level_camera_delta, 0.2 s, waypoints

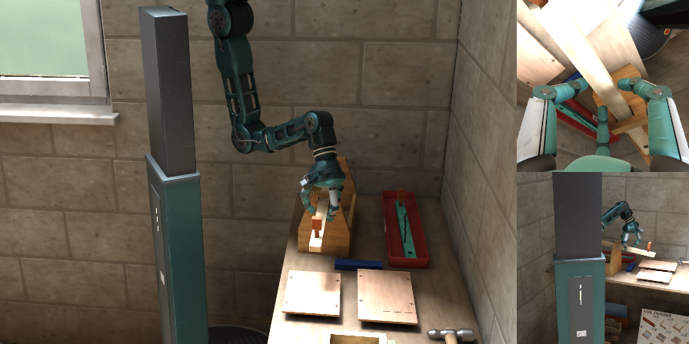R 173 741 1507, 1 99 11, -29 -10 95, 53, tips 0 -35 153, 30 17 152, -30 18 153. Base. Camera 921, -1 38 92, 100 1 0

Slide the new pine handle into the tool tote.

R501479507498500498501t500499500i499500500m500500500 B500500500
